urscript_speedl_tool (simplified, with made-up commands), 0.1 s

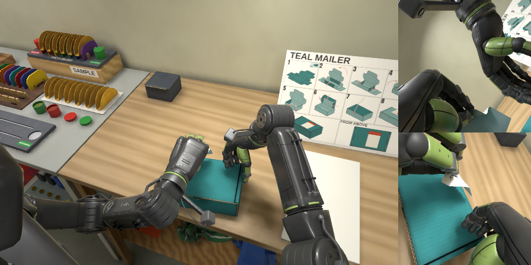R 60 621 483, -7 95 -29, -47 23 85, 63, tips 15 8 124, 21 86 125, 5 85 125, -13 86 121, -27 88 109. L -39 551 504, 6 61 79, -51 70 -50, 0, tips 16 -43 124, 21 -53 125, 4 -51 125, -12 -48 120, -27 -49 109. Base. Camera 1580, -5 69 72, 100 7 0

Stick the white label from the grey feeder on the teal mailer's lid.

right: speedl(in_tool([-0.038, -0.013, -0.030, 0.00, 0.00, 0.00]), a=5)
right: rq_move(89)
right: set_thumb([0.000, 0.000, 0.000])
right: set_index([0.000, 0.000, 0.000])
right: set_middle([0.000, 0.000, 0.000])
right: set_ring([0.000, 0.000, 0.000])
right: set_little([0.000, 0.000, 0.000])
left: speedl(in_tool([0.053, 0.005, 0.014, 0.17, 0.19, 0.59]), a=5)
left: rq_move(255)
left: set_thumb([0.000, 0.000, 0.000])
left: set_index([0.000, 0.000, 0.000])
left: set_middle([0.000, 0.000, 0.000])
left: set_ring([0.000, 0.000, 0.000])
left: set_little([0.000, 0.000, 0.000])
set_base([0.000, 0.000, 0.00])
